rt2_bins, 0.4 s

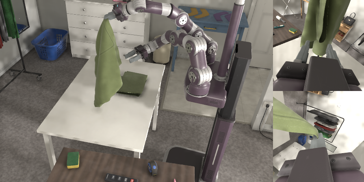R 653 108 664, 89 -1 -45, 41 44 80, 3. L 542 18 367, 65 71 -28, 74 -67 2, 51. Base. Camera 26 1530 1264, 23 -77 -59, -95 -31 3

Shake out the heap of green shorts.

0 128 128 128 128 128 128 254 144 135 126 128 128 128 107 128 128 128
